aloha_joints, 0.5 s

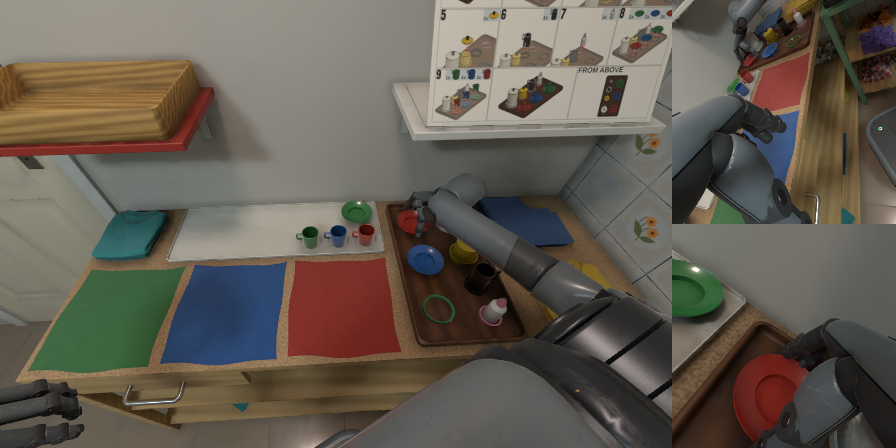R joints -6 53 -4 94 40 -49 35, 521 -512 31, 2 15 -99, 92 -39 -4, 88, tips 18 -6 124, 29 101 125, 6 98 125, -14 43 56. L joints -21 54 27 125 -82 95 117, 312 280 238, 0 0 -100, -17 99 0, 96, tips 17 13 122, 29 -106 123, 6 -107 125, -18 -107 121. Torso joints 666. Base. Head -28 48. Camera 120 -37 660, 59 -31 -74, -47 -88 0
[-0.374, 0.939, 0.466, 2.189, -1.428, 1.650, 2.040, 1.00, 0.017, 0.013, 0.122, 0.029, -0.106, 0.123, 0.006, -0.107, 0.125, -0.018, -0.107, 0.121, -0.103, 0.922, -0.076, 1.633, 0.702, -0.863, 0.607, 0.92, 0.018, -0.006, 0.124, 0.029, 0.101, 0.125, 0.006, 0.098, 0.125, -0.014, 0.043, 0.056, 0.666, 0.000, 0.000, 0.000, -0.490, 0.839]

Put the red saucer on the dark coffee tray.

[-0.373, 0.940, 0.464, 2.188, -1.428, 1.649, 2.041, 1.00, 0.017, 0.013, 0.122, 0.029, -0.106, 0.123, 0.006, -0.107, 0.125, -0.018, -0.107, 0.121, -0.100, 0.916, -0.079, 1.620, 0.710, -0.850, 0.599, 0.76, 0.018, 0.004, 0.125, 0.028, 0.093, 0.127, 0.006, 0.095, 0.125, -0.014, 0.043, 0.056, 0.666, 0.000, 0.000, 0.000, -0.488, 0.838]
